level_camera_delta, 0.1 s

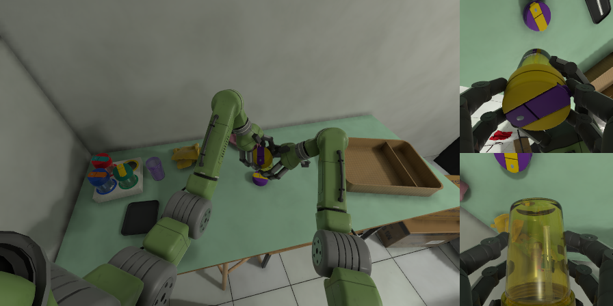R 135 584 486, -65 72 24, -13 20 -97, 55, tips 19 -35 146, 18 36 146, -18 36 146, -18 -36 146. L 113 530 477, 47 88 1, 62 -34 70, 61, tips 19 38 146, 18 -40 146, -18 -36 146, -18 37 146. Base. Camera 801, 0 73 68, 100 0 0

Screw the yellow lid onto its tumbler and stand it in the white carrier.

R502501499499498500485t500537486i500446473m500447473r500553474 L501499500501502501485t499463487i504555476m504550478r504448477 B496509461
